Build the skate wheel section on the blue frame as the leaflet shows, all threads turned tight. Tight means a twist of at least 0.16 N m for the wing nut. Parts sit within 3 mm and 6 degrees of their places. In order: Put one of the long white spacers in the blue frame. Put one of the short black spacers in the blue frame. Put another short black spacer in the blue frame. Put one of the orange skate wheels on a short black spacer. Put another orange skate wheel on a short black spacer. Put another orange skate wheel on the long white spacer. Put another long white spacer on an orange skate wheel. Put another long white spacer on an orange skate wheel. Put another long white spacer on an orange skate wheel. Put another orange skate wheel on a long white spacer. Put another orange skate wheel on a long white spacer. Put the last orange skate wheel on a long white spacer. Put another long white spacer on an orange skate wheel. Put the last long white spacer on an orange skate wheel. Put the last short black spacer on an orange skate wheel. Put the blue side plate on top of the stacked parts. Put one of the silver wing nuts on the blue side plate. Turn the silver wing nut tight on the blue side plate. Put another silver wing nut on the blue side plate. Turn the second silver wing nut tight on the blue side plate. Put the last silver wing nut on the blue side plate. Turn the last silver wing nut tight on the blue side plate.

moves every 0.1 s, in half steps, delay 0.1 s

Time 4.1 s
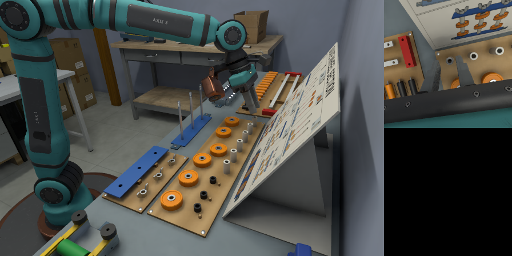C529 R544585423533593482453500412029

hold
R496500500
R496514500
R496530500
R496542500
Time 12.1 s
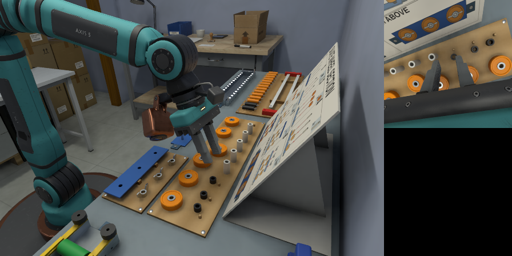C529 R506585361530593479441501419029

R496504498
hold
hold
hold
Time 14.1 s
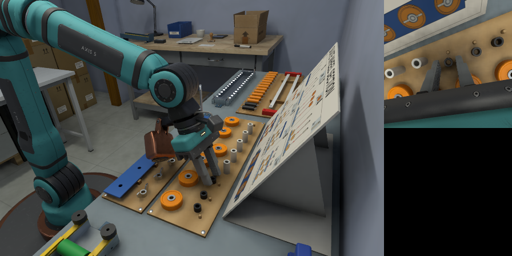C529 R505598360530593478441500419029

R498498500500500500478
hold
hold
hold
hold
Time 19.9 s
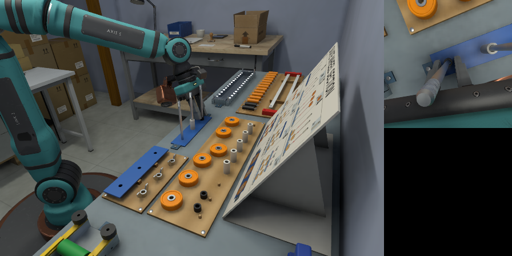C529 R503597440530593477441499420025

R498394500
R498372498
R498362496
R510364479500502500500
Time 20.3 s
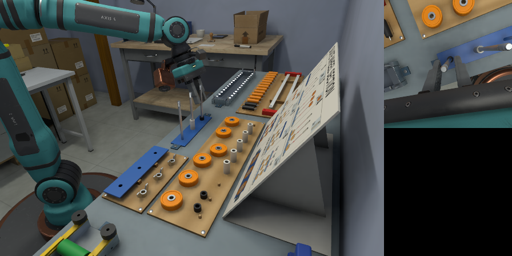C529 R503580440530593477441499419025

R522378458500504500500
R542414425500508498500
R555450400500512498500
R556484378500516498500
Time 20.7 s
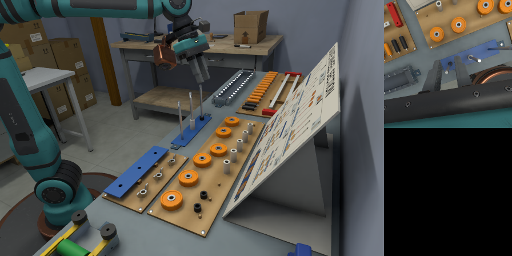C529 R507562433530593477439500421025

R551502368500516500500
R534514362498518500500
R518524359498518500500
R498532359498518500500
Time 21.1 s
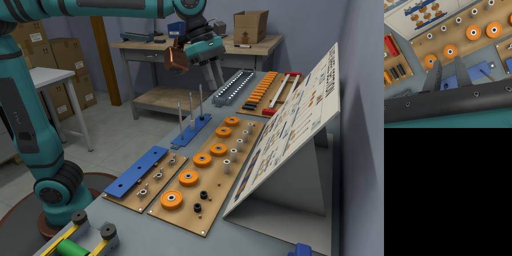C529 R515563412527593475432500427025

R484538362498518500500
R469544365498518500500
R461546368498518500500
R457548368498518498500
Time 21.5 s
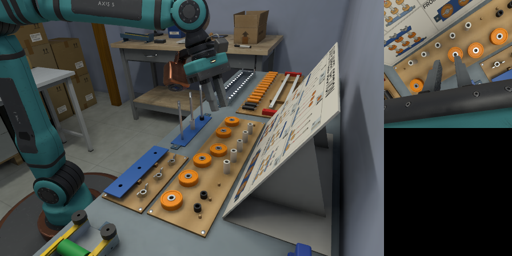C529 R513569390525593472425500434025

R455548370500520500500
R455548370500520500500
R457548370500520500500
R457548372498518500500
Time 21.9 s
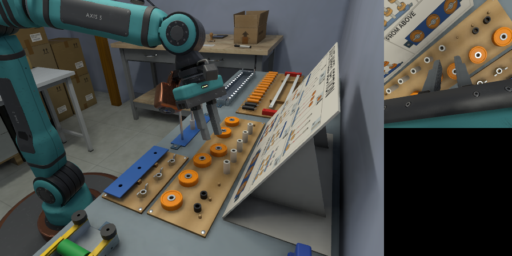C529 R506577369522593470419500442025

R460546380498516500500
R466546407498512500500
R477544438498510500500
R487532469
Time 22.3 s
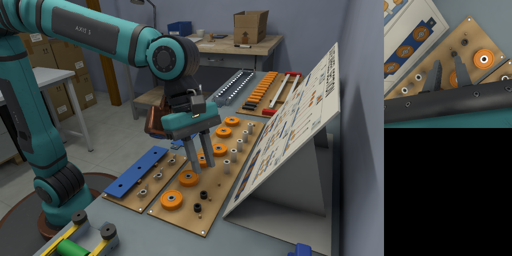C529 R500584351519593468414501449025

hold
hold
hold
hold
hold
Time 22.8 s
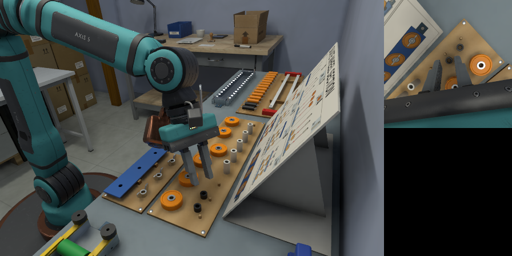C529 R499588348519593467413500451025

hold
hold
R500498502
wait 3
R498516502
R498532502
R498548502
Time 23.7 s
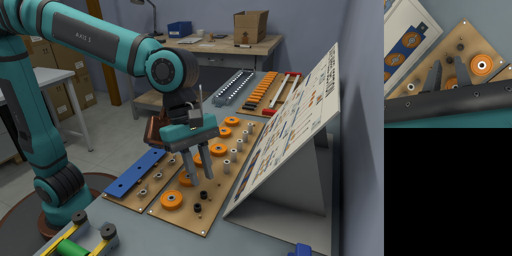C529 R499589348519593467413500451025

R500550500
R498540500
R500526500
hold
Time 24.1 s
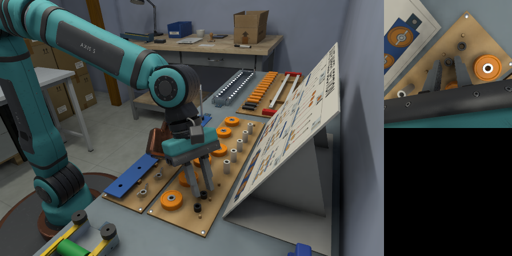C529 R499597348519593467413500451025

R498504502
hold
R498498502500500500483
hold
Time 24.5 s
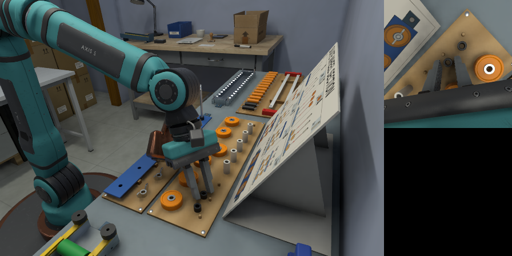C529 R499598348519593467413500451023

hold
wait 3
R498480502
R497458506500498500500
R491434529500492500500
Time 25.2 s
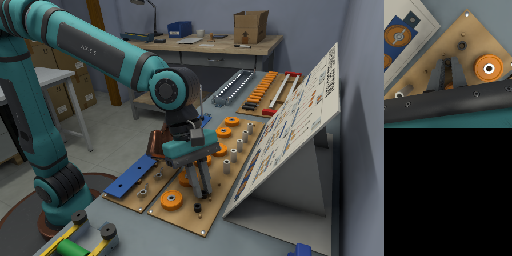C529 R499597348519593467413500451014

R485420557500486500500
R478416588500480500500
R473420608500476500500
R472426620502474500500
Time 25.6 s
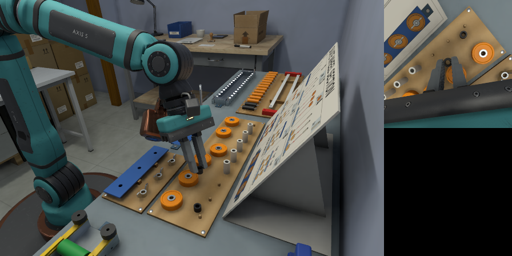C529 R497585358521593468417500444014

R472428622502472500500
R471428624502472500500
R471428624500472500500
R469432626500470500500
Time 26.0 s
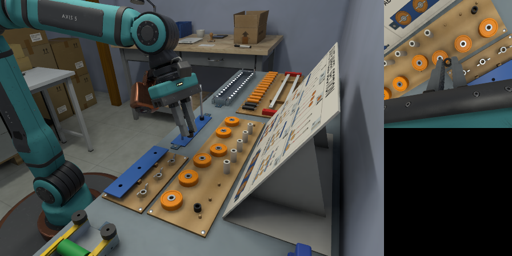C529 R493573377525593472427500432014

R469436628500470500500
R469450628502470500500
R471464624502472500500
R475490600502476500500
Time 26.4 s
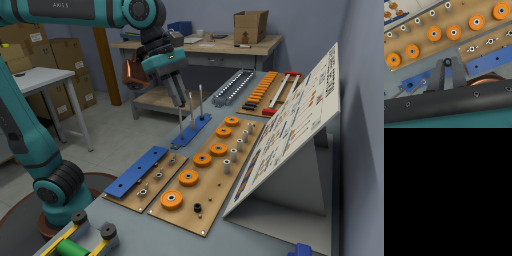C529 R488563398529593476439499421014

R482510573502482500500
R491516539
R494510518
hold
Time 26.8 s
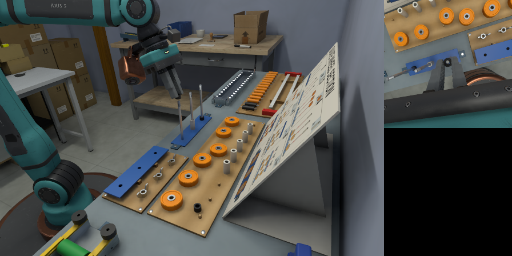C529 R486564409531593480446500416014

hold
hold
R500502502
R500506502
R500512502
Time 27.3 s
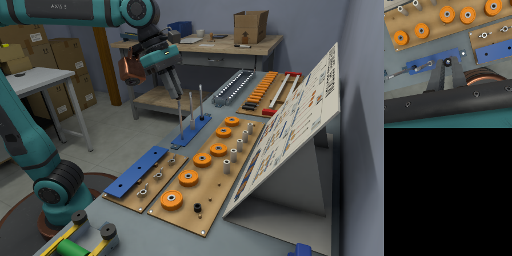C529 R486565410531593480447500416014

R498518500
R498530500
R498546500
R500574500
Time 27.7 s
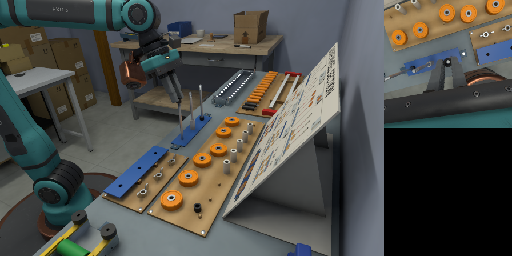C529 R486568410531593480446500416014

R498598502
R498616502
R498618502
R498602502
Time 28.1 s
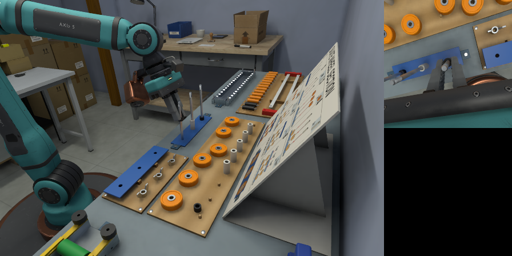C529 R486584410531593480446500416014

R498578502
R498550502
R498526502500500498511
R498512502
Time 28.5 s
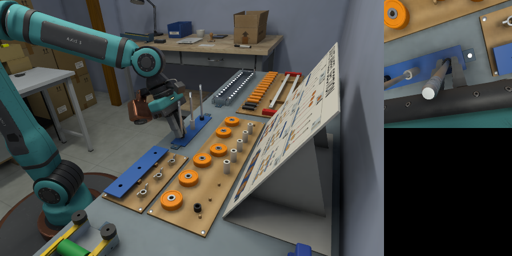C529 R486597410531593480446500416015

hold
R498498500500500500500
hold
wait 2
R500480500
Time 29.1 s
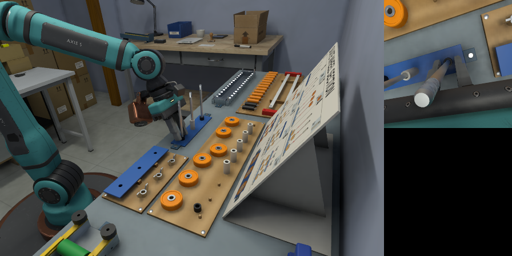C529 R486598410532593480446500416025

R500456500
R498422500
R498394500
R498372500
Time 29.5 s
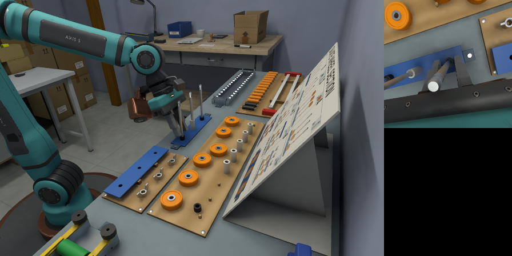C529 R486593410532593480446500416025

R500364496500504500510
R510374479500514500500
R521394460500526500514
R533428439500536500500
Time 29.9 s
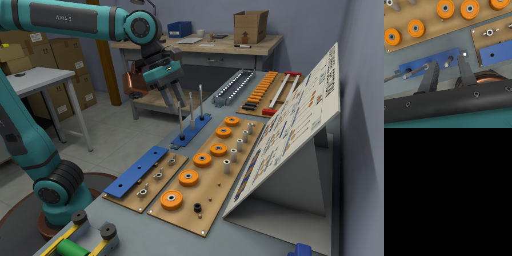C529 R486572409531593479445500417035

R538460425500542500510
R534492409498544500500
R525512392498544500504
R508528378498536500500
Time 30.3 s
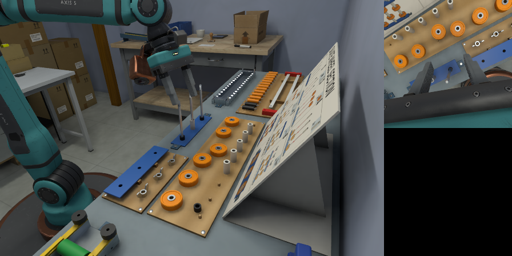C529 R492564398526593474428500430057

R491540371500526500500
R475548369
R465554373498508500500
R460556374
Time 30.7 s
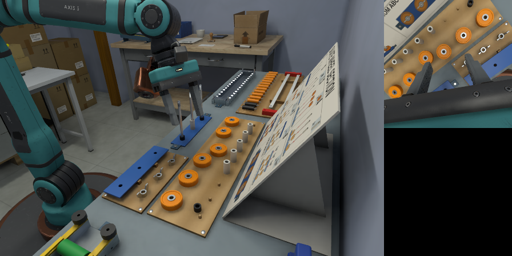C529 R492569378521593470418500443061

R458558376
R458558378
R459556386
R467552413
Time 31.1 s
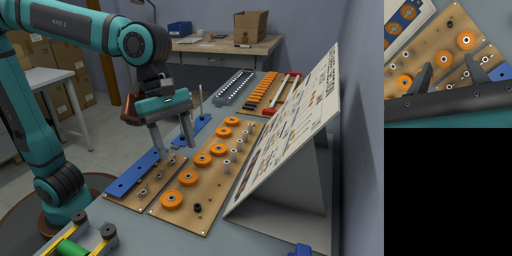C529 R486579358521593469417500445061

R477546442
R486532471
hold
hold
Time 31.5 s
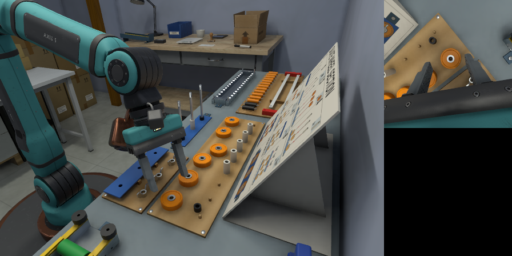C529 R482587346521593469417500445061

hold
hold
R500516500
R500534500
R500548500
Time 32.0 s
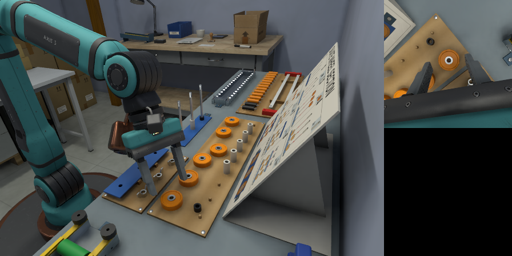C529 R482588345521593469417500445061

R500550502
R500538502
R500524502
R498512502
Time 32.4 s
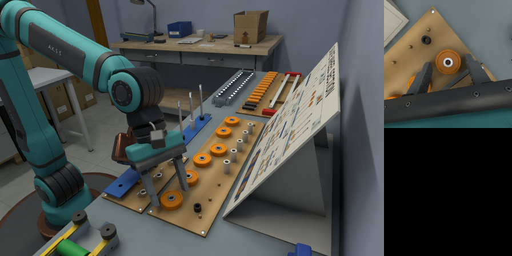C529 R482596345521593468417500445061

R498504502
hold
R500498500500500498476
hold
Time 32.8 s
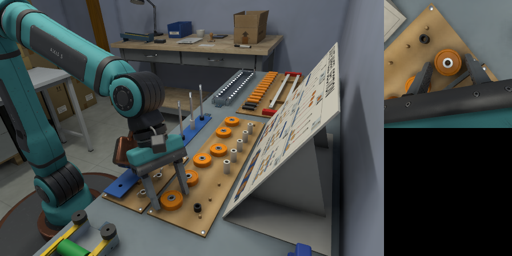C529 R482598345520593468417500445061

hold
R498498502500500500500
hold
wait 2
R498480502
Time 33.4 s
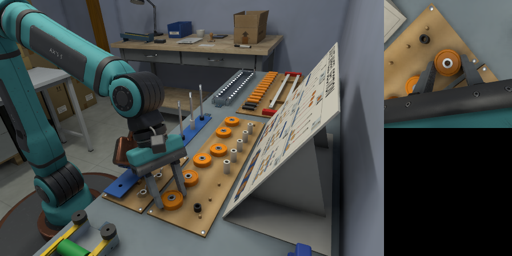C529 R482598345521593469417500445047

R499460506
R504434528
R509420555
R517414586
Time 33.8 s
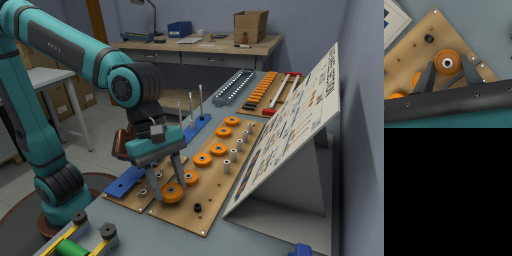C529 R482592347521593469417500445047

R521418606
R524424618
R524426622
R524430622
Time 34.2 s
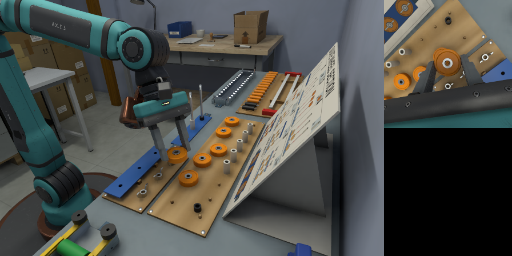C529 R486579364521592468417500445047

R524432624
R523438626
R525444631
R527454635
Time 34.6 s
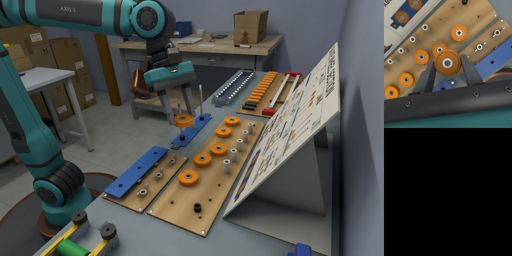C529 R490568384521592468416500445047

R529462637
R528474639
R528482641
R528490641
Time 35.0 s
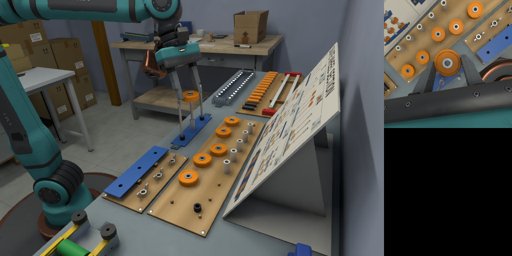C529 R494562403521592468416500445047

R526496641
R526500639
R525506629
R519514604
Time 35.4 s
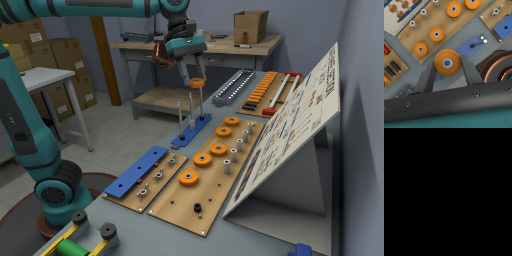C529 R500561428521592468417500445047

R514520573
R506516543
R502510520
hold
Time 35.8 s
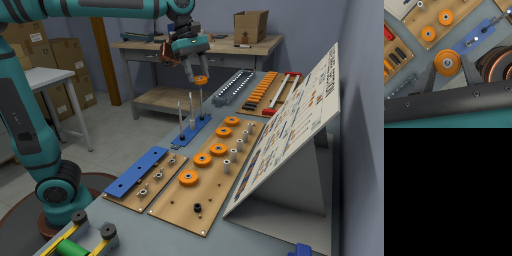C529 R502564440521592468417500445047

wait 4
R498496498
R496496496
hold
hold
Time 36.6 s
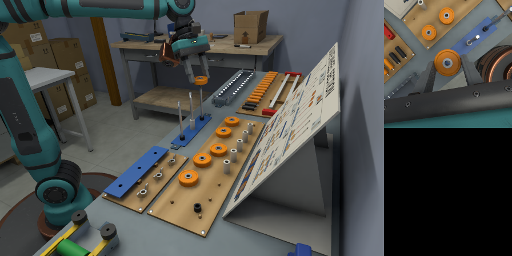C529 R503565441521593468417500445047

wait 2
R498500500
R498504500
R498512500
R498518500
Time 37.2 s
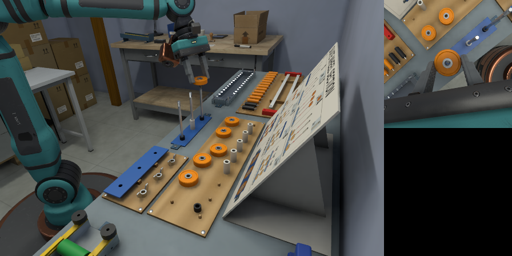C529 R502565440521593468417500445047

R498528500
R498542500
R498566500
R498586500
